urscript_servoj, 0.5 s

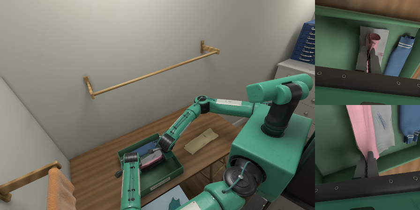R joints 85 -13 -93 82 68 -95 22, 510 214 863, 31 -10 -95, 90 -29 33, 3. L joints 92 74 -100 111 81 -65 -69, 574 407 863, 31 -10 -94, 90 -30 33, 4. Torso joints 549. Base. Camera 29 605 1730, 61 -52 -60, -71 -69 -13
servoj([1.4902, -0.2312, -1.6159, 1.4229, 1.1865, -1.6566, 0.3914]) # right
rq_move(249) # right
servoj([1.6126, 1.2916, -1.7439, 1.9344, 1.4093, -1.1264, -1.2125]) # left
rq_move(246) # left
set_torso([0.549])
set_base([0.000, 0.000, 0.0000])

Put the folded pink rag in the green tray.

servoj([1.4568, -0.2479, -1.6107, 1.4447, 1.1982, -1.6634, 0.4280]) # right
rq_move(255) # right
servoj([1.5961, 1.3369, -1.7486, 1.9815, 1.4019, -1.1559, -1.2136]) # left
rq_move(255) # left
set_base([0.000, 0.000, 0.0001])
